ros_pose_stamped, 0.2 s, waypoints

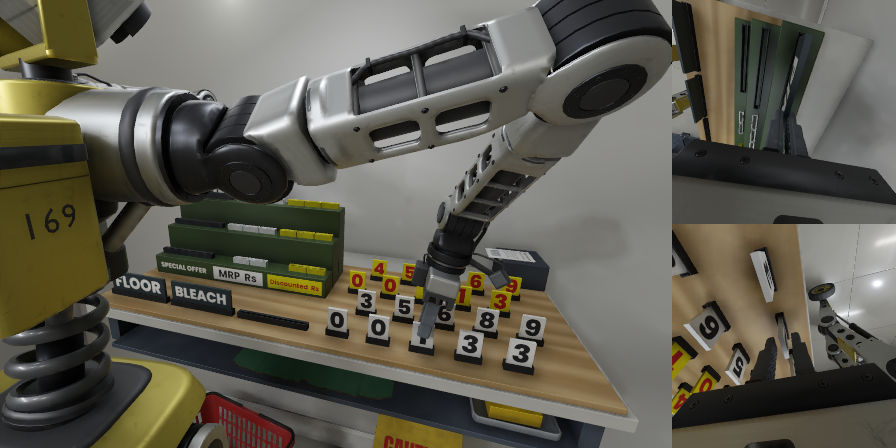R 223 -455 66, 3 17 -98, -98 17 0, 22. L 590 101 256, -1 -9 -100, 99 -17 0, 5. Base. Camera -298 -344 399, 96 10 -28, 11 -99 2
right_pose: {position: {x: 0.2228, y: -0.4554, z: 0.0659}, orientation: {x: -0.640, y: 0.763, z: 0.056, w: 0.068}}
right_gripper: {position: 0.0215}
left_pose: {position: {x: 0.5901, y: 0.1008, z: 0.2563}, orientation: {x: 0.765, y: 0.643, z: -0.033, w: 0.028}}
left_gripper: {position: 0.0048}
base: {forward: 0.0000, left: 0.0000, turn_left: 0.000}

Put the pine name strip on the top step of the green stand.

right_pose: {position: {x: 0.2228, y: -0.4553, z: 0.0662}, orientation: {x: -0.640, y: 0.763, z: 0.056, w: 0.067}}
right_gripper: {position: 0.0041}
left_pose: {position: {x: 0.5902, y: 0.1008, z: 0.2556}, orientation: {x: 0.765, y: 0.643, z: -0.033, w: 0.028}}
left_gripper: {position: 0.0218}
